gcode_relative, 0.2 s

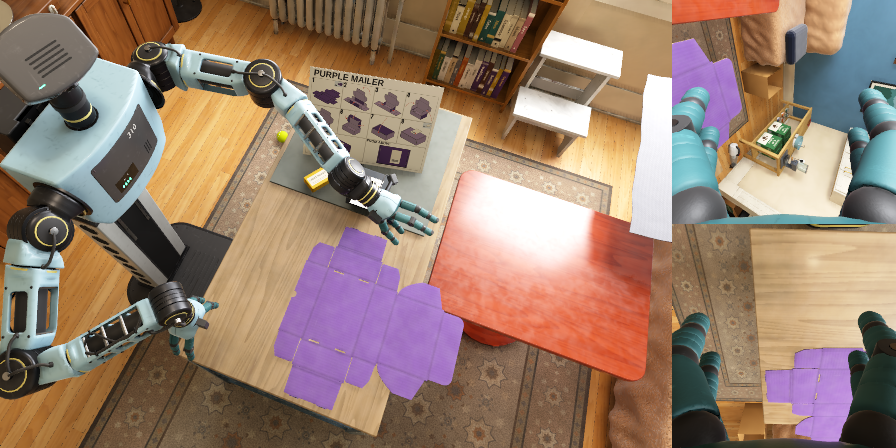R 378 -283 1007, 0 0 -100, -1 100 0, 112, tips 19 -66 131, 19 66 131, -19 66 131, -19 -66 131. L 800 101 1106, 87 -13 -47, 47 -2 88, 112, tips 19 66 131, 19 -66 131, -19 -66 131, -19 66 131. Base. Camera 721 -404 2094, -10 42 -90, 94 33 5

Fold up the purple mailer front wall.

T2 G91 G1 X0.6 Y22.2 Z8.1 A5.9 B-0.8 C3.0 S111.7
